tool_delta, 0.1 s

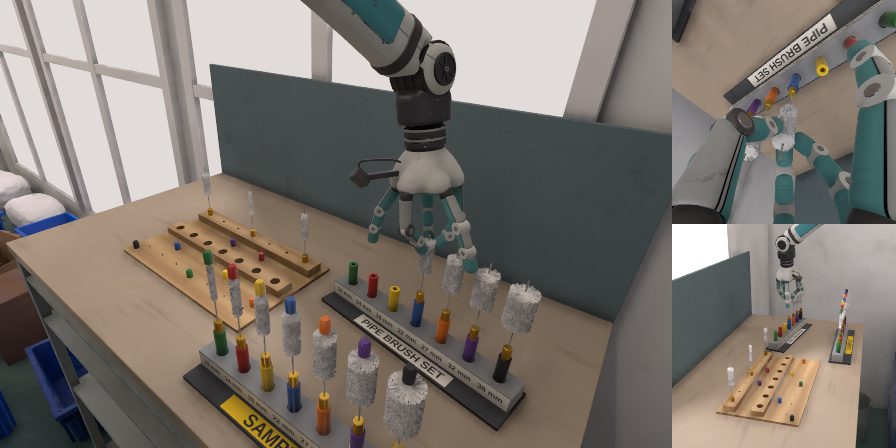R 151 316 534, 13 98 -13, 74 -1 67, 15, tips 0 -15 145, 89 -29 145, 9 13 146, -9 13 146, -90 -29 145. Base. Camera 517, 1 47 88, 100 -2 0

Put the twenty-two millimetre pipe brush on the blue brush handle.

R499498495500500500485t500523485i500500500m488482487r514481486l500500500 B500500500
